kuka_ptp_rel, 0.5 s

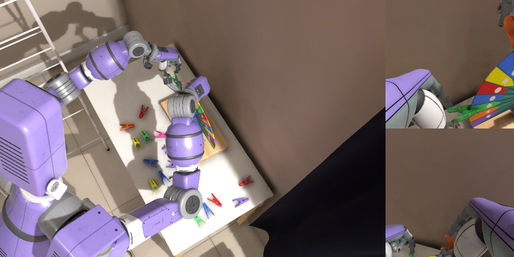R joints 84 16 -40 93 30 -80 74, 649 6 288, 16 56 -81, 96 -28 0, 14, tips 15 27 124, 15 67 125, 6 45 63, -10 43 56. L joints 85 23 -36 65 53 -68 9, 684 129 171, -7 -23 -97, -96 28 0, 14, tips 15 -27 124, 15 -67 125, 7 -45 64, -10 -43 56. Torso joints 400. Base. Camera 163 -423 1462, 29 24 -93, 68 -73 3

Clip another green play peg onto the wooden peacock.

R: PTP_REL {A1 6.88, A2 3.02, A3 1.34, A4 -5.97, A5 12.82, A6 -1.92, A7 -17.47}
R: GRIP(26.9)
R: SET_thumb({thumb_x -0.1, thumb_y -6.8, thumb_z 0.0})
R: SET_index({index_x 0.0, index_y 6.8, index_z 0.0})
R: SET_middle({middle_x 0.0, middle_y -1.0, middle_z 10.0})
R: SET_ring({ring_x 0.3, ring_y -2.6, ring_z 8.8})
L: PTP_REL {A1 -2.46, A2 6.67, A3 -1.04, A4 9.37, A5 -0.16, A6 -2.43, A7 2.63}
L: GRIP(21.3)
L: SET_thumb({thumb_x 0.0, thumb_y 2.1, thumb_z 0.0})
L: SET_index({index_x 0.0, index_y -1.9, index_z 0.0})
L: SET_middle({middle_x 0.0, middle_y 1.6, middle_z 10.1})
L: SET_ring({ring_x 0.0, ring_y 1.8, ring_z 8.4})
